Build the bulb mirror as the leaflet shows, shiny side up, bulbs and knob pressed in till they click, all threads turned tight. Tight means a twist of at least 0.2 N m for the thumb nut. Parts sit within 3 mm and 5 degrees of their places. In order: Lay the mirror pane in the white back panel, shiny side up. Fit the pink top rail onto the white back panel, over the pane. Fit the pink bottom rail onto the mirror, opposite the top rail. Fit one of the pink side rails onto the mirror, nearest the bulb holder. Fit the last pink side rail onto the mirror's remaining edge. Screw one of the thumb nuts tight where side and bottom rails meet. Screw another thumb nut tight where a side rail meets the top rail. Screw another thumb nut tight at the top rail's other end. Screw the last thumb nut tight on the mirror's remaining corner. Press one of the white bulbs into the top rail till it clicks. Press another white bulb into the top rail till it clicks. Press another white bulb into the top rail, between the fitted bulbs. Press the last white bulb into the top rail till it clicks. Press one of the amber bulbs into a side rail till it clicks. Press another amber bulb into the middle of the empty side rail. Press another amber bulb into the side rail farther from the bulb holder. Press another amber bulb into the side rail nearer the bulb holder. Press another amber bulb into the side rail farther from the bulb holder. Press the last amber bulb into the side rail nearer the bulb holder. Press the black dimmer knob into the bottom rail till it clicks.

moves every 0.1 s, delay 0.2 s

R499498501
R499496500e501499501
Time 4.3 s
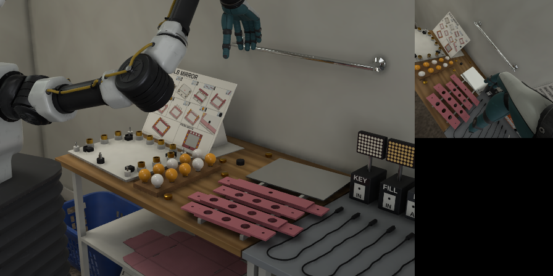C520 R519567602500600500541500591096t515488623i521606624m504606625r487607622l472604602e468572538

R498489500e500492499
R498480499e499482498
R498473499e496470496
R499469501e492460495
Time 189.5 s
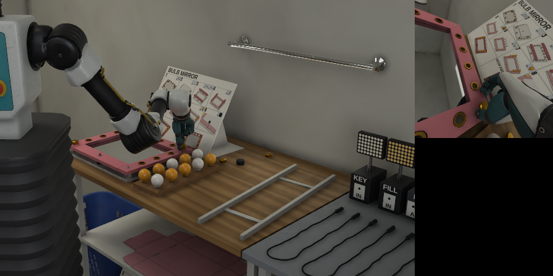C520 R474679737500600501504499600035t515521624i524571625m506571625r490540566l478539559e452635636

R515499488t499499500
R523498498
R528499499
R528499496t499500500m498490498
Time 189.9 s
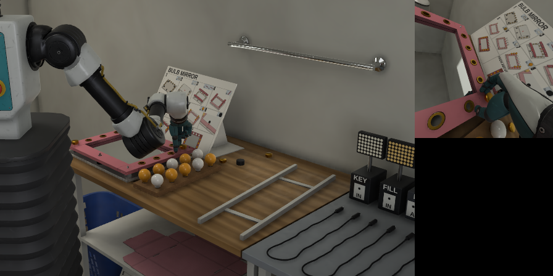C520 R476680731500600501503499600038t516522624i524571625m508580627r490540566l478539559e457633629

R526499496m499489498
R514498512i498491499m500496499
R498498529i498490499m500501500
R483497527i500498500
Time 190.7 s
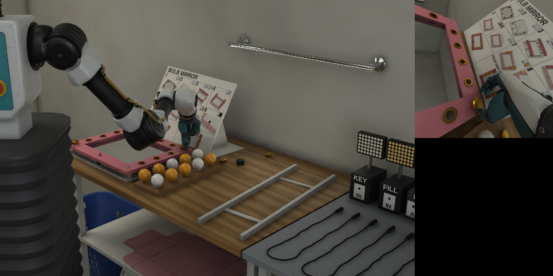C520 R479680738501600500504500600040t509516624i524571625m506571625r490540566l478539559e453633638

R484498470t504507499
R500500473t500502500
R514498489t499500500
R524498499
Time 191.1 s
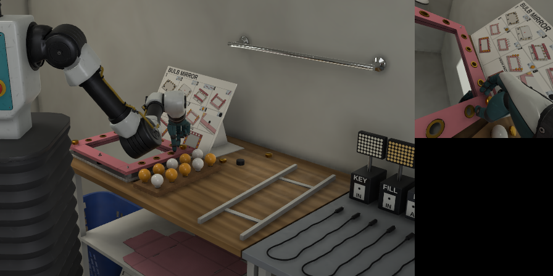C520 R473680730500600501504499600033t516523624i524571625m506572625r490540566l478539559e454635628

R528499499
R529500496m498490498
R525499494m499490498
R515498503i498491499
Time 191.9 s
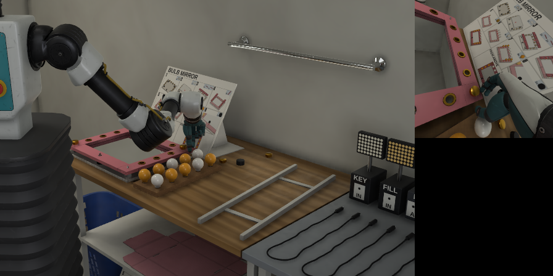C520 R485680734500600500504500600032t515522624i523569625m506570625r490540566l478539559e459631634

hold
hold
R498498508
R494498516
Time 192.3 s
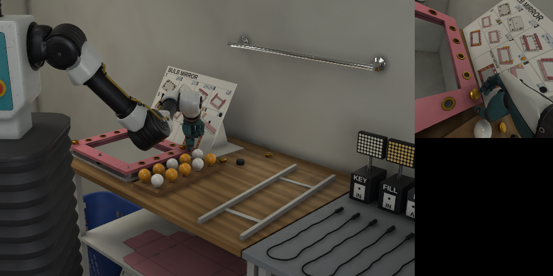C520 R485680734500600500504500600034t515523624i523572625m506571626r490540566l478539559e459631634

R485498514
R478498504
R473498501
R472498500t507503500
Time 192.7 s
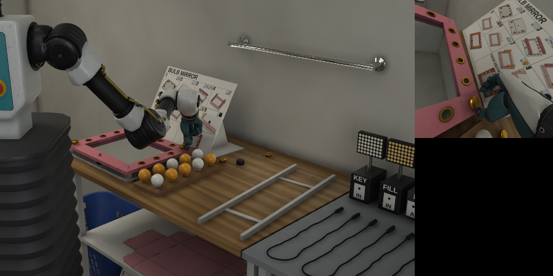C520 R482680738501600500504500600035t511521624i523572625m506571626r490540566l478539559e455632639

R475497486t509507500
R484498471t506508499
R500500473t501502500
R514498488t498500500
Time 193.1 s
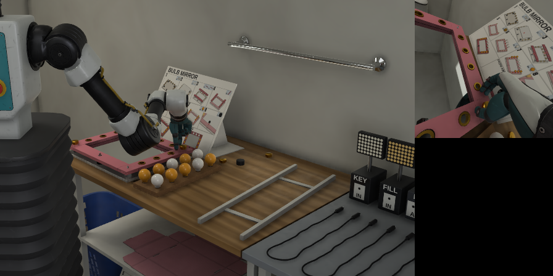C520 R473680735501600500504500600035t516522624i523572625m506571626r490540566l478539559e451635636

R523498498
R528499499
R528499496m498490497
R525498496t500499500i499496500m499490497
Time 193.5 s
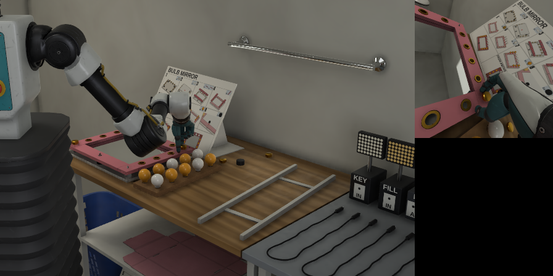C520 R478680731500600501503499600038t515523624i524572625m507580627r490540566l478539559e457633629

R513497512i498491499m500496499
R498497529i499490499m500501500
R483497527i500498500
R476498511m500502501
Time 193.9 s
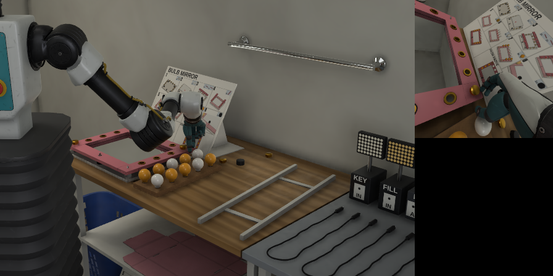C520 R486680733500600500504500600033t515522624i523571625m506569625r490540566l478539559e460630631

R474499502i500502500
R473499500t506504500
R476498486t507508500
R484498470t504507500
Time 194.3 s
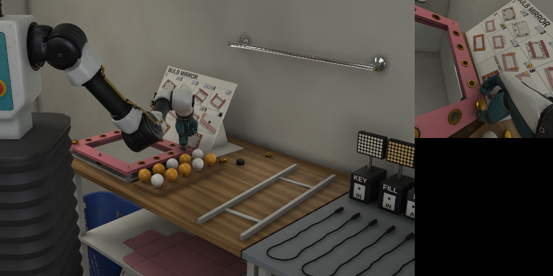C520 R476680738500600500504500600039t513517625i523571625m506572626r490540566l478539559e452634638

R500499473t500502500
R515498489t499500500
R523498498t498499500
R528499498t499499500
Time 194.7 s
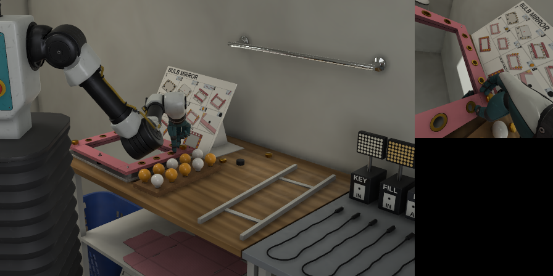C520 R474680730500600501504499600035t516523625i523571625m508575627r490540566l478539559e456634628

R528499496m498490497
R525499496m499489497
R513498512i498490499m500496499
R499498529i499490499m500501500
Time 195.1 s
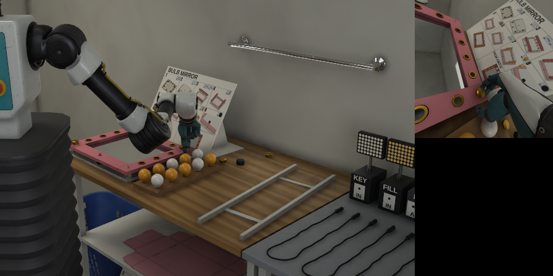C520 R484680731500600500504500600037t515523624i524578626m506570625r490540566l478539559e461630629

R483497527i500497500m500502501
R476498512i500501500
R474498502
R473498500t506503500
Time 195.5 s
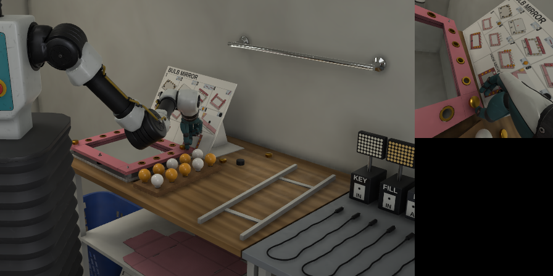C520 R481680738501600500504500600036t509519624i523570625m506571625r490540566l478539559e454632639

R476498486t508508500
R484498470500500500500t505508499
R500499473t501502500
R514498488t499500500
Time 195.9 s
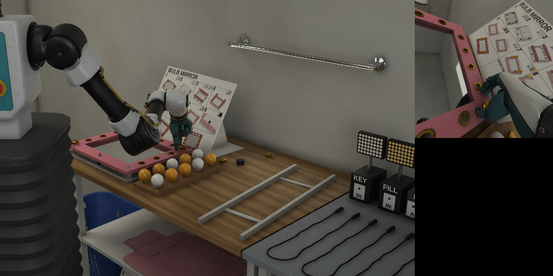C520 R473680735501600500504500600034t515522625i523571625m506571625r490540566l478539559e451635636

R523499499
R529499499t499499500
R529499496m498491498
R526499496m499490497
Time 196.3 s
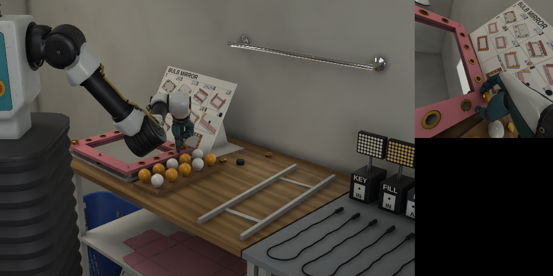C520 R477680731500600501503499600038t515523624i524572625m508580627r490540566l478539559e457633629

R513499512i498491499
R498498528i499490499m501500500
R483497526i500498500m500502501
R476498512
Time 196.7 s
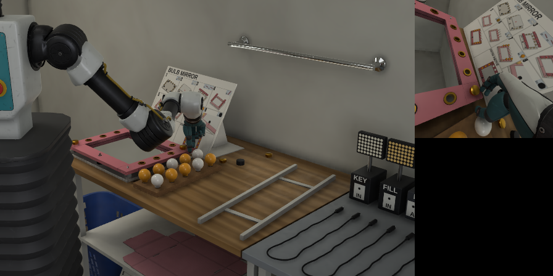C520 R486680733500600500504500600033t515522624i523572625m506569624r490540566l478539559e460630632

R474499502i500502500
R473498500
R476498486t507508500i500501500
R484498471t504507499
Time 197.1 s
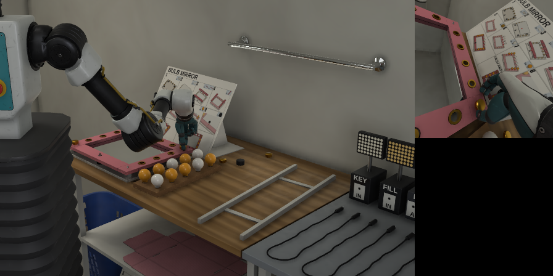C520 R476680738500600500504500600039t513518625i523571625m506571625r490540566l478539559e452634638

R500499473t501502500
R515498488t499500500
R524499498
R528499499t499499500
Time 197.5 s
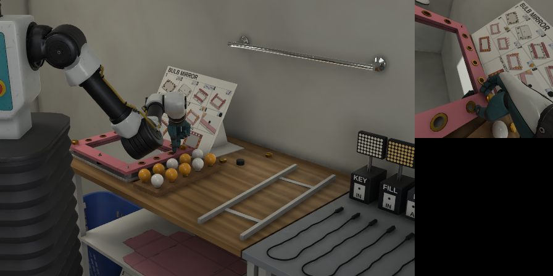C520 R473680730500600501504499600034t516524624i523572625m507573626r490540566l478539559e454635628

R529500496m498490498
R526500495i499496500m499489497
R515500502i498491499m500496499
R501498512i499490499m500501500
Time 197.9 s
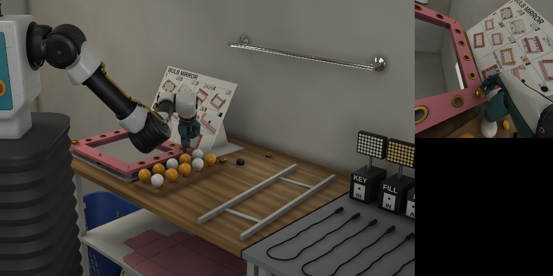C520 R483680731500600501503499600038t515523624i525580626m506572625r490540566l478539559e460631629

R484497514i500498500
R476497508i500501500
R481499502
R492499499
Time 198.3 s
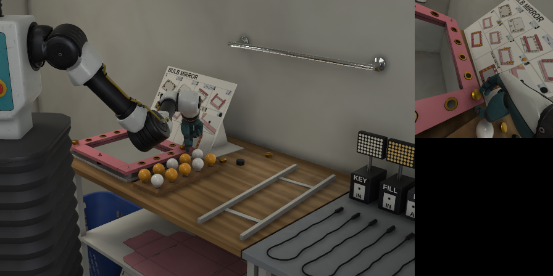C520 R481680734500600500504500600033t515522624i523570625m506571625r490540566l478539559e457632634

hold
hold
R499498500
hold
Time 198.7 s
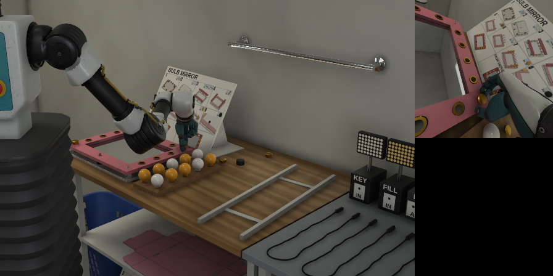C520 R479680734500600500504500600034t515522624i523571625m506571625r490540566l478539559e456633633

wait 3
R499499500
hold
hold
R499498500
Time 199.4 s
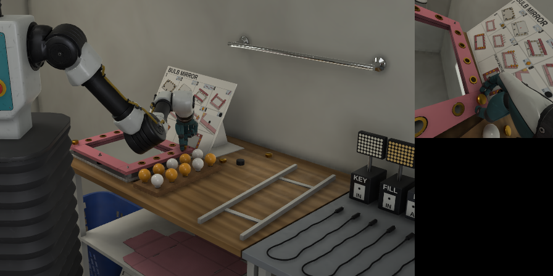C520 R479680734500600500504500600034t515522624i523571625m506571625r490540566l478539559e456633634

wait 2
Rt500505500i500496500m500496500
hold
R498499499t500505500i500496500m500496500
Rt500504500i500496500m500496500
Rt500504500i500496500m500496500
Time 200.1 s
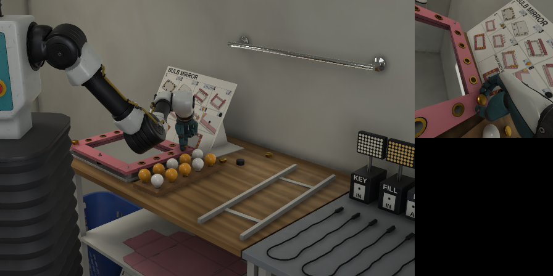C520 R479680735500600500504500600027t515526624i523568625m506568625r490540566l478539559e455633634

R499498500t500504500i500496500m500496500
R499498500500501500500t500499500i500496500m500501500
Rt500506498i500498499m500497499
R499498499500503500500t501518495i499494498m500492497r500500498l501501498
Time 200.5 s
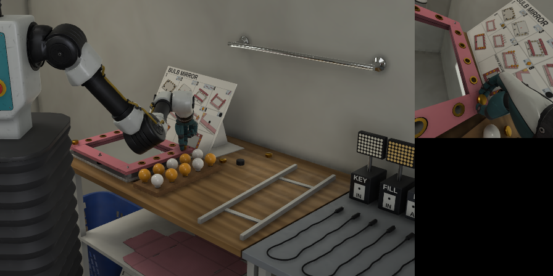C520 R479680735500600500504500600022t515528625i524564625m506566626r490540566l478539559e455633634

R499498499500506500500t502527490i498490496m500487495r500500497
R499498500500514500500t502521493i499491497m500490496l501501497
R499497500500520499500m499489496r500500497
R499497500500516499500t502521493i499490497r500500497l501500498
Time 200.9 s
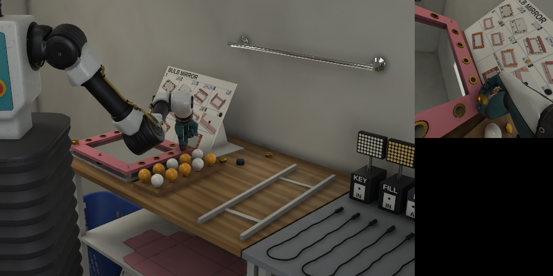C520 R479681734500600500510500599019t515531624i523563625m506565625r490541564l479540557e455634634

Rt503523492m499488495l500500498
R500497500t503522492i498490497m500487495r500500497l500500498
Rt504525490i498489496m500486494l500500498
Rt504528489i497487496m500485494r500501497l500501498
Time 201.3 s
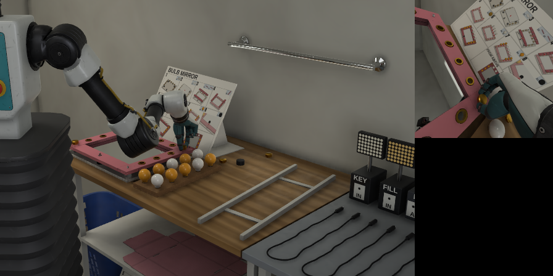C520 R479681734500600500527500596018t515531624i524563625m506565625r490540561l479540555e451636634

Rl500501498
Rr500501498l500501498
Rr500501498
R500497500501501500500
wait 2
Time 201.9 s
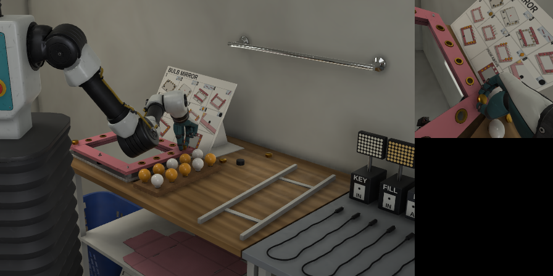C520 R479681735500600500527500596018t515531624i524563625m506565625r490542557l478541551e451636634

hold
R500497500500517500500
R500497500500532500500
R499497500500527499500
hold
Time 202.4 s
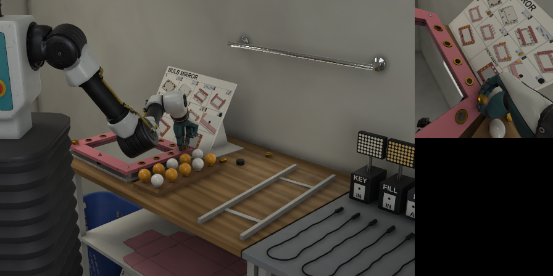C520 R479681735499600500541500591018t515531624i523563625m507565625r490542556l478541551e446638636

R500497499500502499500
hold
hold
R500497499500518500500
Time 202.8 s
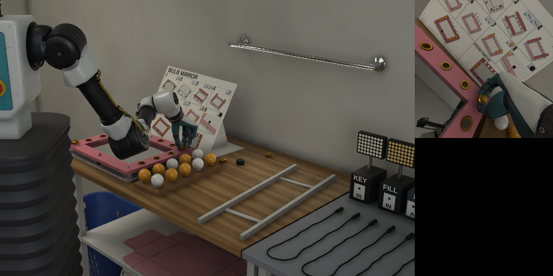C520 R479681735500600500556500583018t515530624i523562625m507565625r490542556l478541551e444639637

R500497499500532500500
R500497500500528499500
R500497499500512499500
Rt507529488m499485493r499501499l500501500
